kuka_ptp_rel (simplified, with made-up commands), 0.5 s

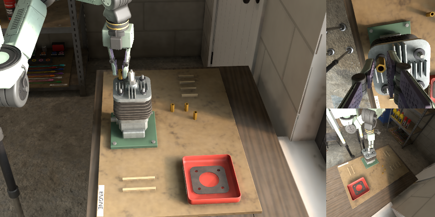R joints -81 113 60 120 55 101 -129, 557 73 237, 0 -1 -100, 99 -16 0, 19. Torso joints 618. Base. Camera 593 -1036 1005, 7 76 -64, 100 -7 2

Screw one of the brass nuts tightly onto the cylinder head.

PTP_REL {A1 0.51, A2 -0.60, A3 -0.39, A4 0.03, A5 0.27, A6 0.65, A7 2.98}
GRIP(0.0)
